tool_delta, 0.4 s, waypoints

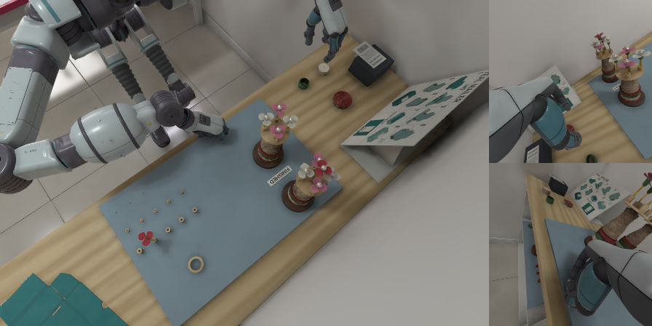R -84 936 447, 0 100 0, 100 0 -2, 0, tips 24 43 133, 27 69 135, 9 54 87. L 246 657 609, -1 100 0, -62 0 79, 36, tips 22 -19 153, 21 -97 155, 9 -54 93. Base. Camera 949, 4 94 35, 100 -4 0

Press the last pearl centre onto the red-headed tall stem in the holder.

R468486470500500504501t501503499i501497499m500501497 L500500500500500500501t500500500i500500500m500500500 B500500500
